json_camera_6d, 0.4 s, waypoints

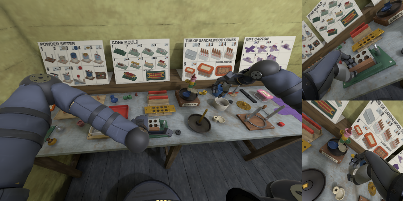R 373 -40 568, 0 71 70, -9 -70 71, 28, tips 15 26 124, 24 68 125, 6 68 125, -10 40 66, -21 39 59. L -30 149 524, 4 59 80, 11 80 -60, 10, tips 14 -35 124, 23 -59 125, 5 -60 125, -10 -43 56, -22 -42 51. Base. Camera 550, 0 -71 -70
{"right": {"position": [0.373, -0.040, 0.568], "rotation": [-0.996, 0.059, -0.062, -0.085, -0.701, 0.708], "gripper": 0.028, "thumb": [0.015, 0.026, 0.124], "index": [0.024, 0.068, 0.125], "middle": [0.006, 0.068, 0.125], "ring": [-0.010, 0.040, 0.066], "little": [-0.021, 0.039, 0.059]}, "left": {"position": [-0.030, 0.149, 0.524], "rotation": [0.993, -0.114, 0.032, 0.111, 0.796, -0.595], "gripper": 0.010, "thumb": [0.014, -0.035, 0.124], "index": [0.023, -0.059, 0.125], "middle": [0.005, -0.060, 0.125], "ring": [-0.010, -0.043, 0.056], "little": [-0.022, -0.042, 0.051]}, "base": [0.000, 0.000, 0.000]}

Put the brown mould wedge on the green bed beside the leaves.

{"right": {"position": [0.373, -0.040, 0.568], "rotation": [-0.996, 0.059, -0.062, -0.085, -0.701, 0.708], "gripper": 0.027, "thumb": [0.014, 0.026, 0.124], "index": [0.024, 0.068, 0.125], "middle": [0.006, 0.068, 0.125], "ring": [-0.010, 0.040, 0.066], "little": [-0.021, 0.039, 0.059]}, "left": {"position": [-0.029, 0.147, 0.523], "rotation": [0.993, -0.114, 0.032, 0.111, 0.796, -0.595], "gripper": 0.012, "thumb": [0.014, -0.033, 0.124], "index": [0.024, -0.061, 0.125], "middle": [0.005, -0.061, 0.125], "ring": [-0.010, -0.043, 0.056], "little": [-0.021, -0.042, 0.051]}, "base": [0.000, 0.000, 0.000]}
